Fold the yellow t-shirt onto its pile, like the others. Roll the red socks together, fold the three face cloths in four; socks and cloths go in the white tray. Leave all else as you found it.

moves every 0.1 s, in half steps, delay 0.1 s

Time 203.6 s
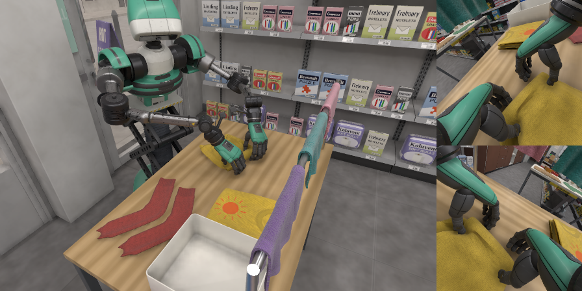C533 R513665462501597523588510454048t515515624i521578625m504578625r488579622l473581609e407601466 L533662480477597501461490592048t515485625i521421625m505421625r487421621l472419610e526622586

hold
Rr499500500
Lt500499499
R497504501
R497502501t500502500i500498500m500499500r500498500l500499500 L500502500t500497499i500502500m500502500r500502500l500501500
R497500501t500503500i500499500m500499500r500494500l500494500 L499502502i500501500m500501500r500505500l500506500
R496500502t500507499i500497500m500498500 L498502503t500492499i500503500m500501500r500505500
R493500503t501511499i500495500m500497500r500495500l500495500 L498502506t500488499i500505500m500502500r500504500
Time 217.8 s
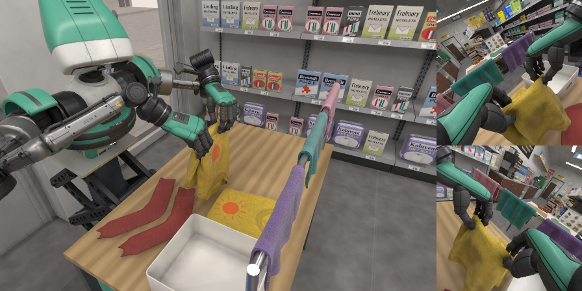C533 R486602399516597519598486488002t516540623i521559625m504557625r487553621l472555609e388578341 L500599425494597476433514573009t515463624i521439626m504439625r487444622l473443609e491604525

hold
hold
R501498498 L501498498
R504498498499500497500 L504498498498500499500
R508498495500500496500 L508498495497500498500
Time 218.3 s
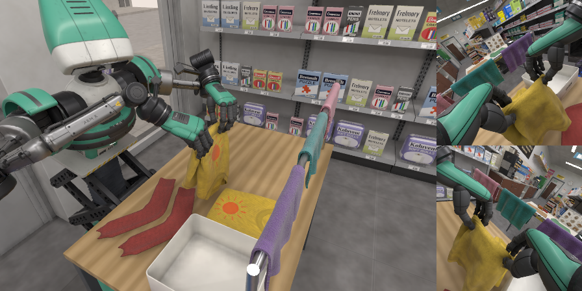C533 R486601399516597519598486487002t516540623i521559625m504557625r487553621l472555609e388578341 L500599425494597476433514573009t515463624i521439626m504439625r487444622l473443609e491604525

R510500492499500494500 L510500495496498495500
R514500490500500493500 L515500491494498494500
R518498488498500492500 L516498489493498493500
R521498485498502489500 L522498488493498493500
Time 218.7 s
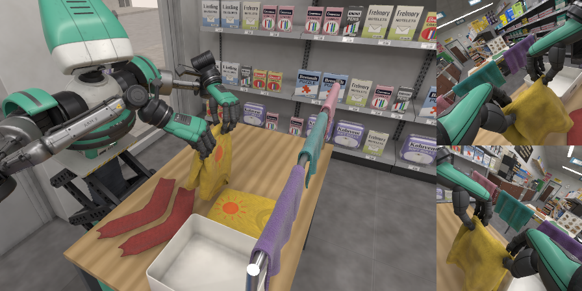C533 R489602397520596519598482488002t516540623i521559625m504557625r487553621l472555609e388579341 L503599423497596473433519572009t515463624i521439626m504439625r487444622l473443609e491605525

R525498483499502487500 L524498485491498492500
R526498481500500486500 L528498482489498491500
R530498479498500484500 L529498481488498490500
R531498477498500484500 L531498482489498488500
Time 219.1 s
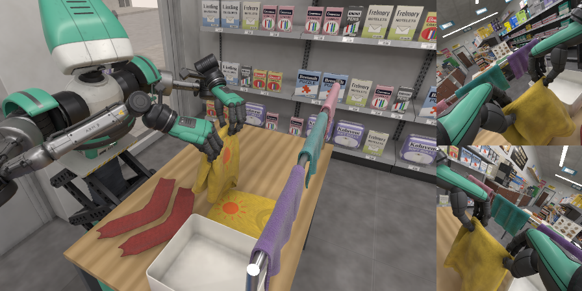C533 R494601394529594518596473488002t516541623i521559625m504557625r487553621l472555609e388581340 L508598420503594467433527570008t515463624i521439626m504439625r487444622l473443609e491606525

R533498478498502484500 L532498480489496488500
R534498477498502482500 L533498478487496487500
R534496477498500482500 L534498477487496487500t501491497
R536498473498500482500e498506499 L536500478487498487500
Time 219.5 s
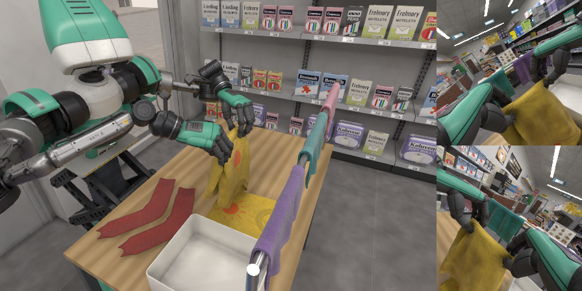C533 R502601389539591515592462487002t516541623i521559625m504557625r487553621l472555609e388583340 L515598415512591459435538565008t515462624i521439626m504439625r487444622l473443609e490609524

R538498474498502482500 L536498478487498487500
R538498474498502482500 L537500479487496487500
R537498476498502482500 L537498476485496486500
R535498475497500479500 L537498476485498486500
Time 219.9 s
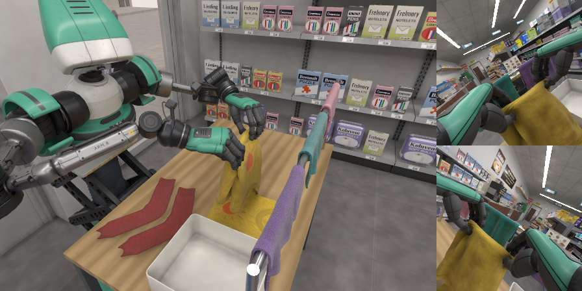C533 R510600383550585514586451488002t516541623i521559625m504557625r487553621l472555609e389585340 L523598410521585452437549560008t515462623i521439626m504439625r487444622l473443609e490611523

R535498475499500480500 L536498478487498487500
R535498475498502482500 L535500479487496487500
R534498477496502483500 L533498478487496487500
R533500478496500483500 L532500480489496488500
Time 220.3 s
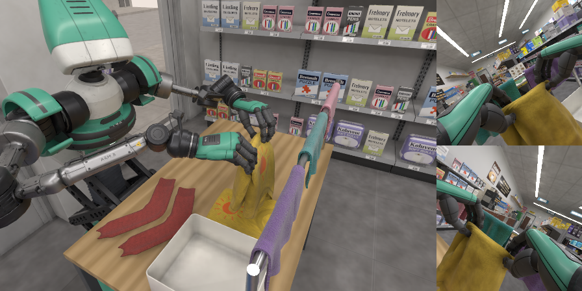C533 R518600378561578512579440488002t516541623i521559625m504557625r487553621l472555609e391589341 L531597405529578445441560554008t515462623i521439626m504439625r487444622l473443609e489614520

R530498479498500484500 L529500481490498489500
R529498481498502484500 L526498481490498489500
R526498481499502487500 L527498484490498489500e500506488
R524498485499500487500 L523498486492498490500
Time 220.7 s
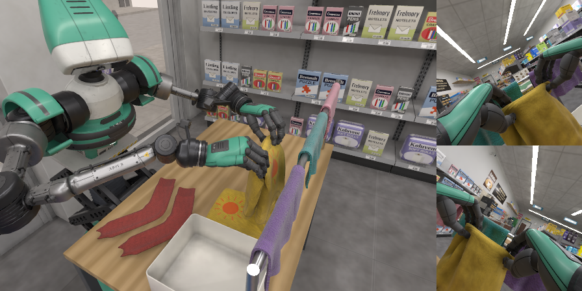C533 R524600374569572510573432489002t516541623i521559625m504557625r487553621l472555609e394593342 L537597401536572440445568549008t515462623i521439626m504439625r487444622l473443609e489617517

R521498485498500489500 L519498489491498492500
R516500489499500490500 L516498489493498493500
R513498491500502493500 L513500491494498494500
R509498494 L510500495
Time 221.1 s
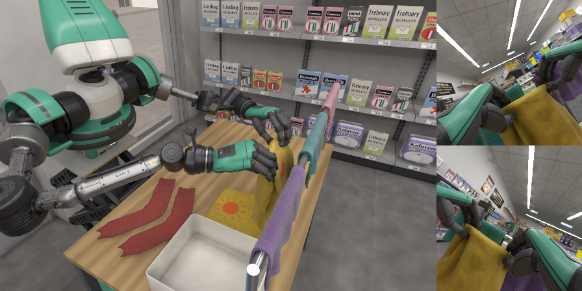C533 R529599372574567510568427489002t516541623i521559625m504557625r487553621l472555609e396597343 L541597398540567437449573545008t515462623i521439626m504439625r487444622l473443609e489619515

R505498496499500497500 L507498497
R501498498499500497500 L503498499498500499500
hold
hold
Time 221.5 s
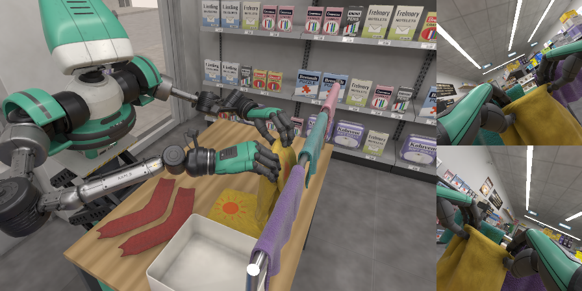C533 R530599371575566509566426489002t516541623i521559625m504557625r487553621l472555609e397598344 L543597398541566437449574544008t515462623i521439626m504439625r487444622l473443609e488619514

hold
hold
hold
R501500503 L500498504
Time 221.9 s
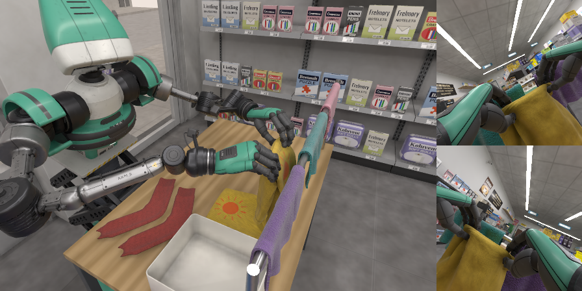C533 R530599371575566509566426489002t516541623i521559625m504557625r487553621l472555609e397599344 L542597398541565436450574544008t515462623i521439626m504439625r487444622l473443609e488619514

hold
R499498502
Re498492499
hold
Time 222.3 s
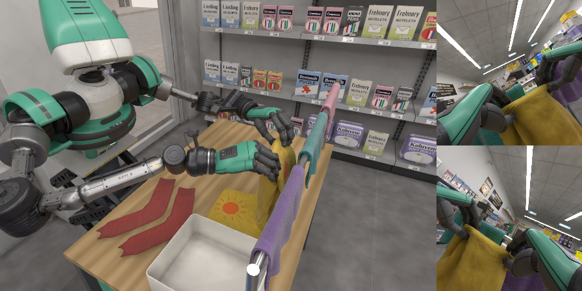C533 R530599371575566509566426489002t516541623i521559625m504557625r487553621l472555609e397599344 L542597398541565436450574544008t515462623i521439626m504439625r487444622l473443609e488619514

hold
hold
hold
hold
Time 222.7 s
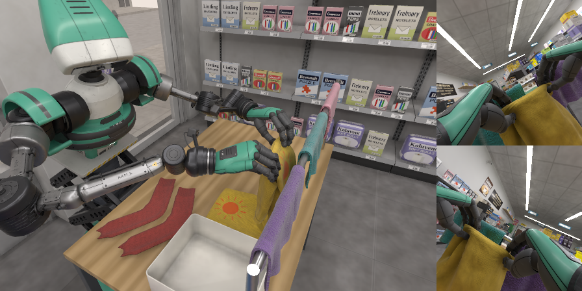C533 R530599371575566509566426489002t516541623i521559625m504557625r487553621l472555609e397598344 L542597398541565436450574544008t515462623i521439626m504439625r487444622l473443609e488619514

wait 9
R502502501 L503502499
R506506499498502499500 L506504499499500497500
R508510498 L508510498
R510514495498504496500 L511514498497502498500
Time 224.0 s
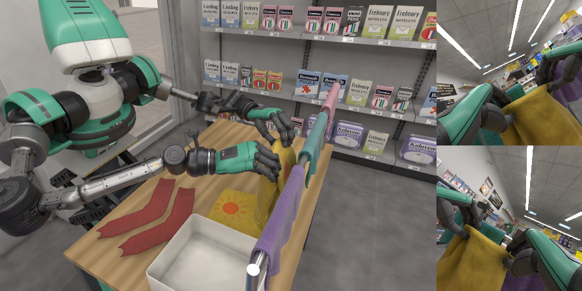C533 R530600371575565509566426489002t516541623i521559625m504557625r487553621l472555609e398598344 L543597398541565436450575544008t515462623i521439626m504439625r487444622l473443609e488619514

R513518494498506496500 L512518496497502498500
R515522495498506496500 L515520495
R515520495498506496500 L515522495499502497500
R515522495498506499500 L515522495
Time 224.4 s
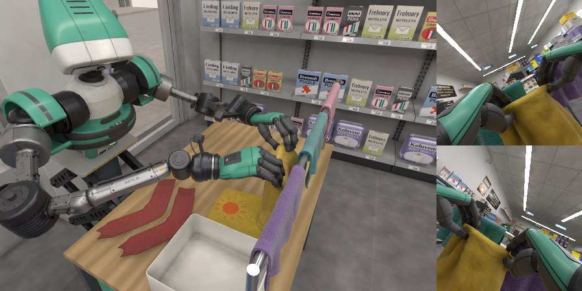C533 R533603370577564505564424488002t516541623i521559625m504557625r487553621l472555609e400603346 L546601397542564435451576543008t515462623i521439626m504439625r487444622l473443609e487621514

R515520495498506499500 L513522494498500499500
R512520496497506501500 L512520493
R510524495497506501500 L510522495
R510524495497506501500 L510524495
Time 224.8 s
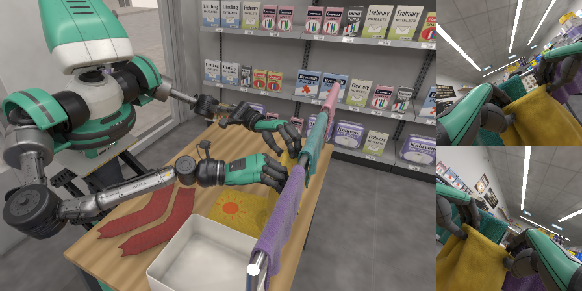C533 R536608369577564501563424487002t516541623i521558625m504557625r487553621l472555609e402607348 L549605396542563435452577543008t515462623i521439626m504439625r487444622l473443609e487622512

R509526497498506499500 L509528497
R506526499498506499500 L507526497
R500526500497506501500 L502526501
R495526504497506501500 L493524503
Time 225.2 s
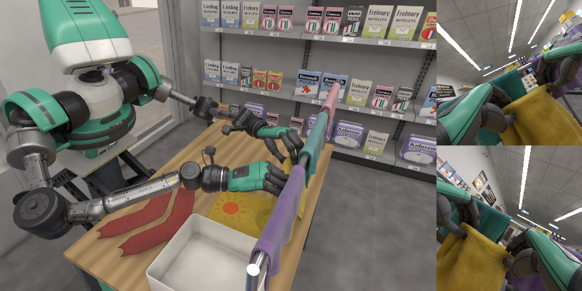C533 R538613368577564497563423485002t516541623i521558625m504557625r487553621l472555609e404612351 L551611395542563435452577543008t515462623i521439626m504439625r487444622l473443609e486624511

R488526507497506501500e494512501 L486526507
R483526508498506503500e489512498 L482526510501502503500
R476528511498504503500e485514497 L478528512
R474530514497504505500 L475526513501502503500
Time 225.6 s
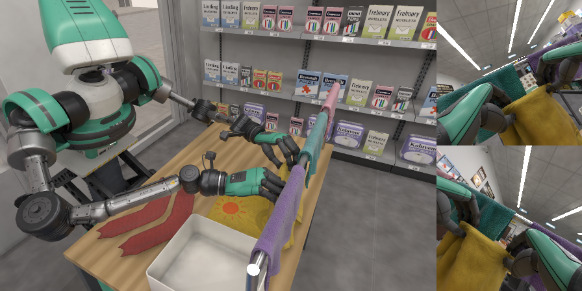C533 R536619369576564493563424484002t516541623i521558625m504557625r487553621l472555609e403615351 L549616396541563434452576543008t515462623i521439626m504439625r487444622l473443609e483628513

R470528517497506505500 L470528514502500504500
R466528516497506505500 L466528516502502504500
R463530517498506506500 L462528518502502504500
R463528517498504506500 L464528519502502504500
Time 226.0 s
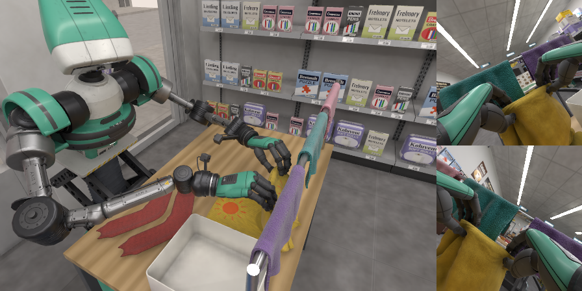C533 R530625372574567489565426483002t516541623i521558625m504557625r487553621l472555609e399619351 L543622398539565435450574545008t515462623i521439626m504439625r487444622l473443609e480632517

R464530519498504506500 L462528518501502506500
R462530518497504505500 L462528518501502506500e484512528
R462528518497506505500 L462528518501502506500e484510528
R462528518498506506500 L462526518502502504500e483510527
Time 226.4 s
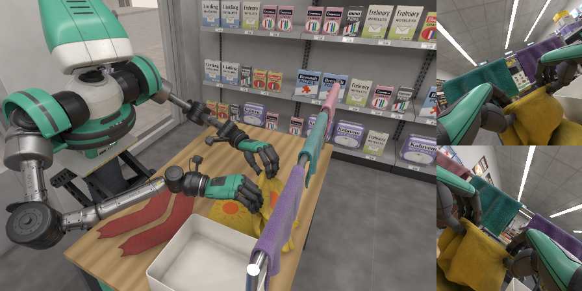C533 R522631375571569486567428482002t516541623i521558625m504557625r487553621l472555609e394622351 L535628402536567435449572546008t515462623i521439626m504439625r487444622l473443609e477635522

R465526518498504506500 L465524518502502504500e482510524
R468528517498502506500 L466524516502502504500e483510522
R469526515498504506500 L467526514501502506500e484508521
R470526514498504506500 L470526514503500507500
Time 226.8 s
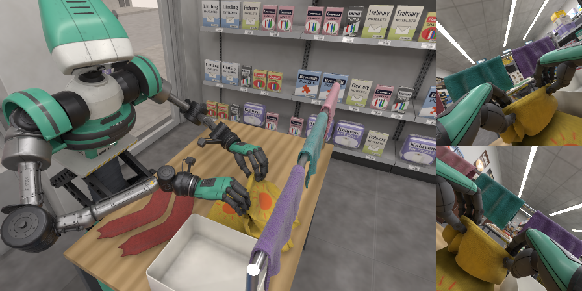C533 R515637379568572483569430481002t516541623i521558625m504557625r487553621l472555609e390624350 L528634406533569436447570548008t515462623i521439626m504439625r487444622l473443609e473637528

R469524515497504508500 L469524515503500507500
R469526515497504508500 L467524514504502505500
R468526517497504508500e489502498 L467526514504502505500
R469526515497502508500 L469524515503502507500
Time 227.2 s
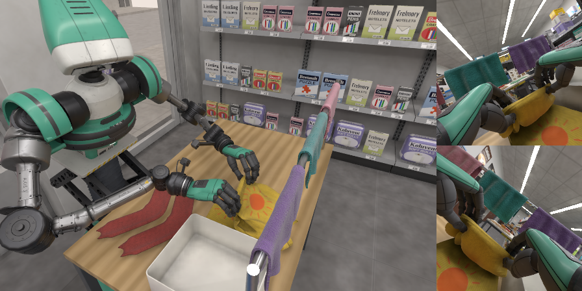C533 R509642382563575480572433480002t516541623i521558625m504557625r487553621l472555609e387626351 L521639409530571437445567550008t515462623i521439626m504439625r487444622l473443609e470639532

R470524514497502508500 L469522515503502507500
R470524514497504508500 L469522515503502507500
R471522515498504506500 L470520514504502505500
R472520513498502506500 L472518513504500505500
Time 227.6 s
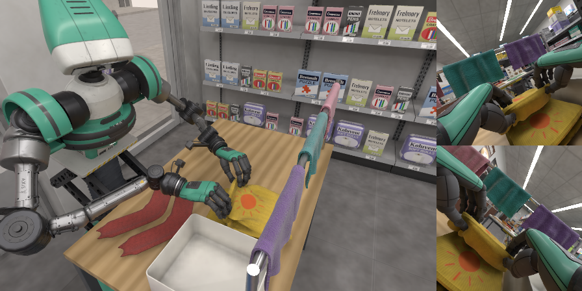C533 R502647385559577477575437480002t516541623i521558625m504557625r487553621l472555609e385627350 L515645412526574438443564552008t515462623i521439626m504439625r487444621l473443609e466640535

R475516513498500506500 L475516513502500504500
R476514511501500506500 L476514511502500504500
R476512511501502506500 L476512511502500504500
R477512509 L476512511504500505500
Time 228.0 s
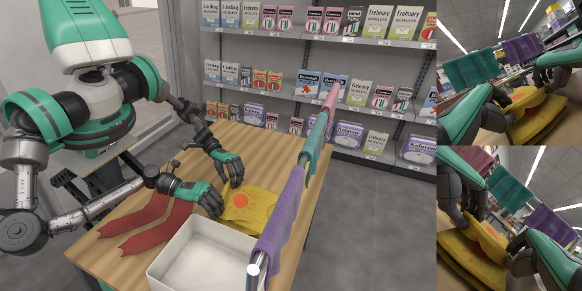C533 R497651387556579476577440480002t516541623i521558625m504557625r487553621l472555609e383628351 L510648414524576440441561553008t515462624i521439626m504439625r487444621l473443609e464640538

R479510510500500504500 L479510510
R480510509 L482508510502500504500
R486508507502500504500 L486506507
R491506503 L490504505
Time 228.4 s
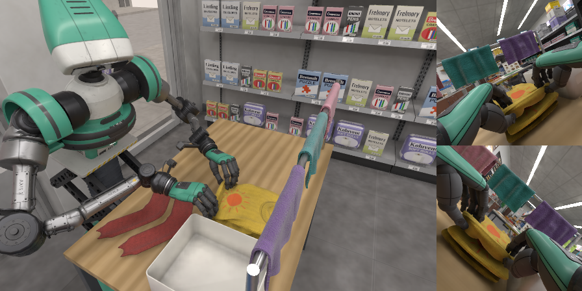C533 R492653389554581476578442479002t516540623i521558625m504557625r487553621l472555609e381629351 L505651416522578441439558554008t515463624i521439626m504440625r487444621l473443609e461641540

R496502502t500503499i500496499m500499500 L493504503502500501500
Rt500505499i500495499
Rt500506498i500494498m500498499
Rt500506498m500498499r500499500 L500500500
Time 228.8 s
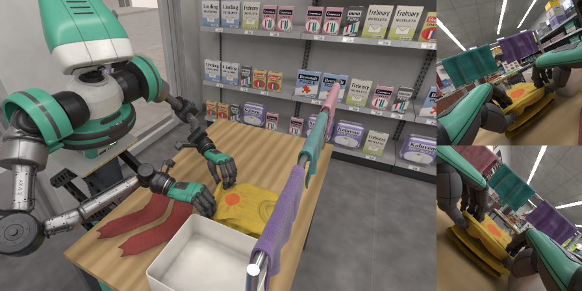C533 R491654390553582477579443478003t516540623i521559625m504557625r487553621l472555609e380629351 L504651417522578442439558555009t515463624i521439626m504440625r487444622l473443609e461641541

Rt500507498m500497499l500499500
Rt500508497i499493498
hold
hold
Ri500493498
hold
R498500499
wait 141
R497500501t500506498l500501500 L499500502
Rt500501500i500497499m500501500r500504500l498505500
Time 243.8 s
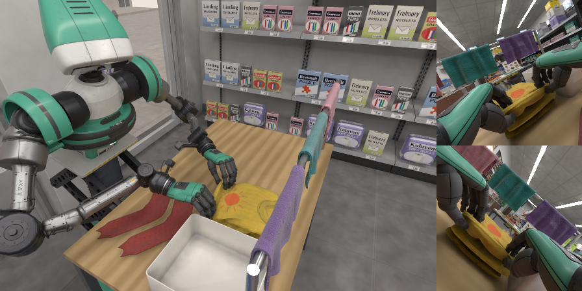C533 R491654390553582477579443478002t516540623i521559626m504557625r487553621l473554609e380629351 L504651417522578442439557555008t515463624i521439626m504440625r487444621l473443609e461641541

R496500502t499494501i500502500m500504500r500508500l499505500 L496500502t500495498i500505498m500502499r501500500l500498500
R496500502t499494501l500506500 L496500502t500501500i500502499m500500499r500496500l500494500
Rt499490501i500506500m500506501r500509500l500509500 L496500502t500508501i500497500m500496500r500491500l500491500
Rm500504500 Lt500508500i500496500m500496500r500491500l500491500
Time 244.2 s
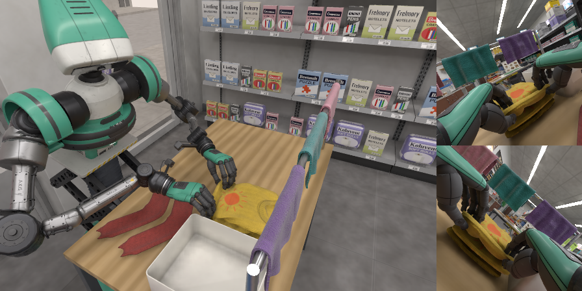C533 R491654390553582477579443478009t515536624i521560626m504560625r487559621l472559609e380629351 L503651417522578442439557555010t515464624i521439625m504439625r487443622l473441609e461641541

Rt500496500i500503500m500503500l500505500 Lt500507500i500496500m500496501r500493500
Rr500501500 Lr500498500
Lt500501500m500499500
Rt500498500i500502500m500502500r500502500l500502500 Lt500501500i500498500m500498500r500498500l500497500
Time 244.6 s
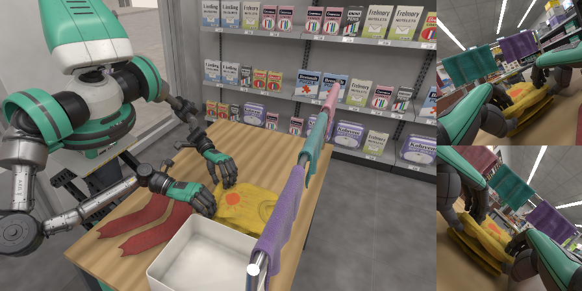C533 R490654390553582477579443478019t515530624i521564626m504564625r487565621l472567609e380629351 L503651417521578442439557555024t515473624i521434625m504434625r487434621l473432610e460641542

Rm500503500
R499498502l500502500 L499498502
hold
Rt500498500i500502500m500502500r500502500l500502500 Lt500503500i500498500m500497500r500498500l500498500
Rt500497500i500503500m500503500r500503500l500503500 Ll500497500
R499498502i500502500m500502500r500502500l500502500e505494496 L498498499r500498500
Rt500495500i500504500m500504500r500504500l500504500e505492496 Lt500504500i500496500m500497500r500496500l500496500
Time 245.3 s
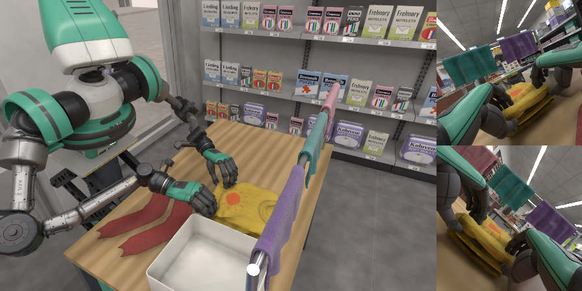C533 R490653391553582477579443478026t515526624i521568625m504568625r487568621l473570609e380629351 L503651417521578442439557555030t515475624i521431625m504431625r487430622l473428610e460641542

R500496500t500498500i500502500m500502500r500502500l500502500 Lt500503500i500497500r500497500l500498500
R502494501t500495500i500505500m500505500r500505500l500505500 L500496500t500505500i500495500m500495500r500495500l500496500
R499494502t500498500i500502500m500502500r500502500l500502500 L499496502t500502500i500498500m500498500r500498500l500498500
R498492503t500496500i500504500m500503500r500504500l500504500 L497492501t500503500i500497500m500497500r500497500l500497500
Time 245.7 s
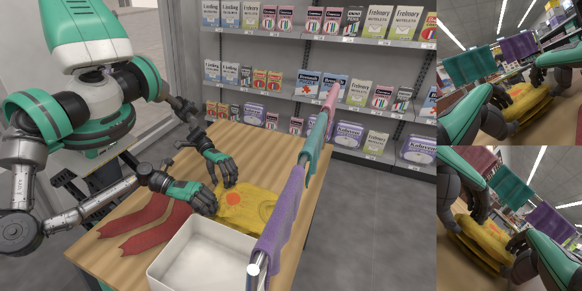C533 R490653391553582477579443478033t515523624i521571626m504572625r487572621l473574609e380628350 L503651417521578442439557555037t515479624i521427625m504427626r487427622l473425610e460641542

R498488503i500502500r500502500l500502500 L496488502t500502500
R497480505t500497500i500503500m500502500r500502500l500503500 L495480504
R494474506m500502500r500502500 L495474504m500499500r500499500l500499500
R491470506 L492470505t500501500
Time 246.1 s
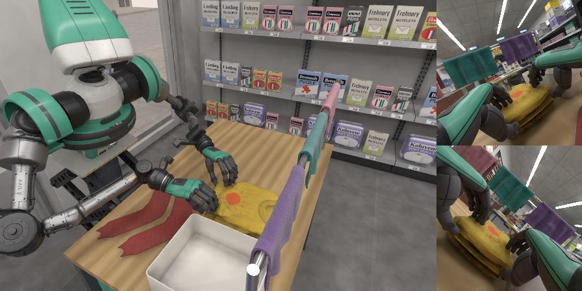C533 R490651392553582477579443478040t515519624i521575626m504575625r487575621l473577610e381628350 L502648418521578442439557555042t515482624i522424625m504424626r487424622l472422610e461640542

R491468506t500498500i500501500m500502500r500502500l500501500 L492468505t500501500i499499500m500499500r500499500l500499500
R491466506 L491468506e513484506
R490466505 L490468505i500499500
R487466501502498504500 L490470508504500500500
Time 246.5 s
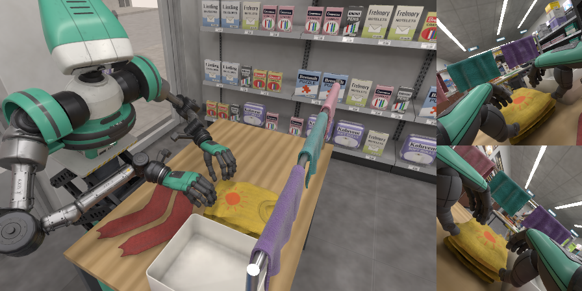C533 R488644393553582477579443478044t514517624i521576626m504577625r487577621l473579610e381627349 L501642419522578442439557555044t515483624i521424625m504423626r487423622l472421610e463638543

R484466499505498508500 L491470511508498503500
R481464497507498512500 L491470513512496503500
R479464496509496513500 L492472516516494505500
R483470494507496512500 L495476516516496505500
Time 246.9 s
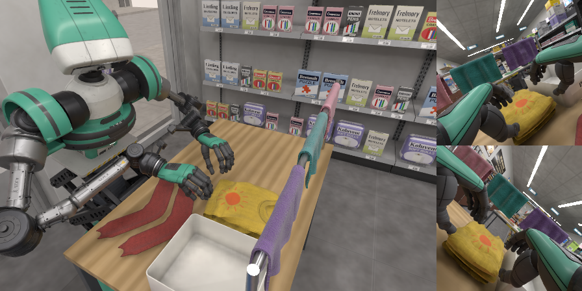C533 R485638393549585480582447478045t514517624i521576626m504577625r487577621l473579610e381623347 L499636421521581446437554556044t515483624i521423626m504423626r487423622l472421610e466635543

R486478496506498509500 L494482513512496503500
R492488497 L497492508508498503500
hold
hold
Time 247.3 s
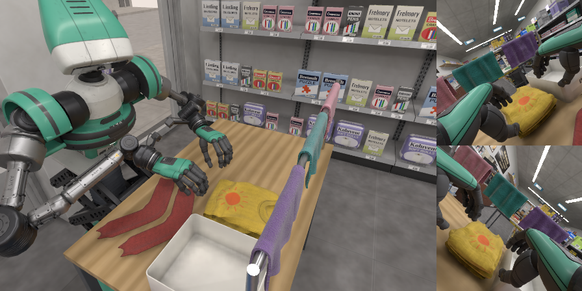C533 R482633392544588484585453477045t514517624i521576626m504577625r487578621l473579610e380620345 L498633424520586454434547559044t515483624i521423626m504423626r487423622l472421610e470632542

hold
B497499500
B491494500
B480487501
